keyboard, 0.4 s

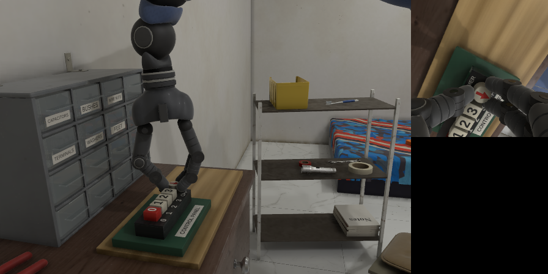R -74 262 604, 6 100 -5, 99 -5 15, 12, tips 0 -17 176, 15 16 178, -15 17 178. Base. Camera 343, -1 28 96, 100 4 0

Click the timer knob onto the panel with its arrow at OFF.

> f11 w1 x12 thumb 0 12 -7 index 0 -11 -6 middle 0 -11 -5
